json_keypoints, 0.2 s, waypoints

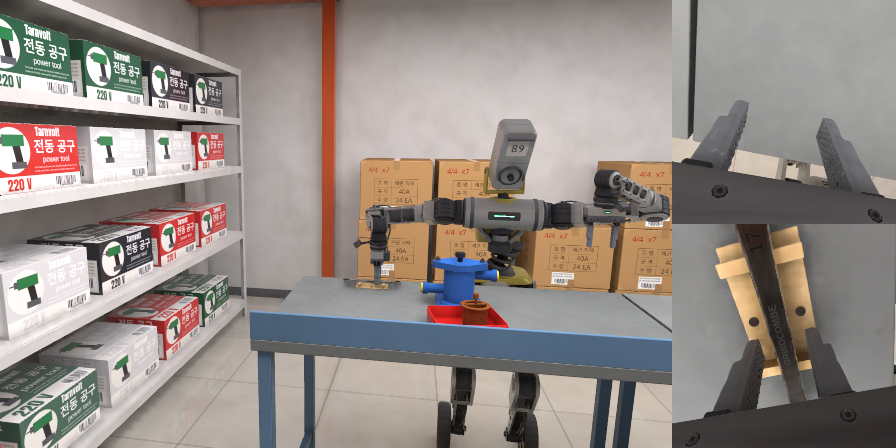R 274 -462 869, 0 0 -100, -100 -4 0, 36. L 358 271 1066, 0 0 -100, 7 -100 0, 60. Base. Camera 2009 -240 1384, -96 -21 -17, -22 98 1
{"right": {"points": [273.6, -461.8, 989.0, 302.0, -461.0, 869.0, 245.7, -463.3, 868.9]}, "left": {"points": [357.8, 271.4, 1186.2, 360.4, 231.7, 1066.2, 355.0, 311.1, 1066.2]}, "base": [0.0, 0.0, 0.000]}

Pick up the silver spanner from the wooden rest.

{"right": {"points": [274.2, -462.2, 983.6, 302.3, -460.6, 863.6, 246.1, -463.4, 863.6]}, "left": {"points": [357.8, 271.8, 1186.9, 360.3, 232.3, 1066.8, 354.8, 311.6, 1066.9]}, "base": [0.0, -0.1, 0.000]}
